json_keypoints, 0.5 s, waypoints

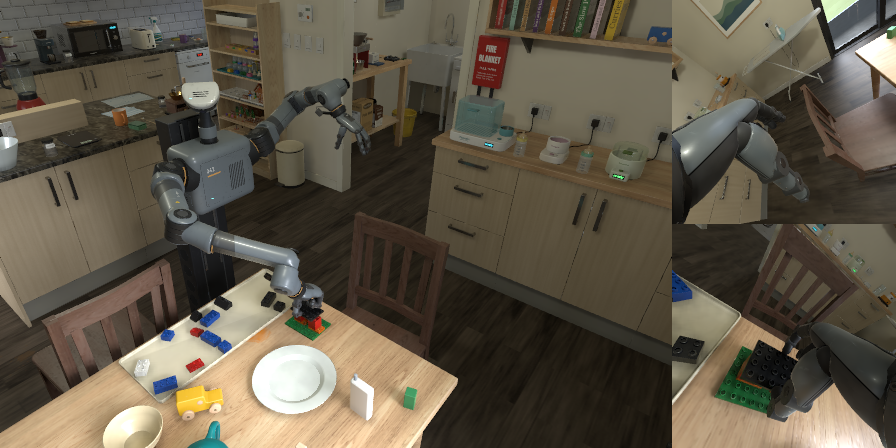R 650 -120 71, -2 0 -100, 13 99 0, 35, tips 18 12 111, 27 81 113, 6 45 64, -14 43 57. L 433 378 432, 1 0 -100, -97 -26 -1, 96, tips 17 13 122, 29 -106 123, 6 -107 125, -18 -107 121. Base. Camera 1450 -943 1106, -54 66 -52, 77 64 0
{"right": {"points": [653.2, -120.4, 190.7, 646.9, -147.1, 70.7, 653.9, -92.7, 70.7], "thumb": [17.5, 11.6, 111.4], "index": [27.0, 80.9, 112.5], "middle": [5.6, 45.1, 63.8], "ring": [-13.6, 43.0, 56.6]}, "left": {"points": [431.4, 378.2, 552.2, 376.4, 363.6, 431.6, 488.6, 393.3, 432.8], "thumb": [16.9, 12.6, 122.0], "index": [29.1, -106.0, 123.5], "middle": [5.6, -106.9, 124.6], "ring": [-18.0, -107.0, 121.0]}, "base": [0.0, 0.0, 0.000]}

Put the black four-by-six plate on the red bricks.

{"right": {"points": [654.6, -121.1, 184.8, 650.0, -140.3, 64.8, 654.1, -101.2, 64.8], "thumb": [18.5, 17.7, 110.3], "index": [26.2, 74.5, 112.0], "middle": [5.6, 45.2, 63.7], "ring": [-13.5, 43.1, 56.7]}, "left": {"points": [431.2, 378.1, 552.2, 376.3, 363.6, 431.7, 488.4, 393.2, 432.8]}, "base": [0.1, 0.0, 0.001]}
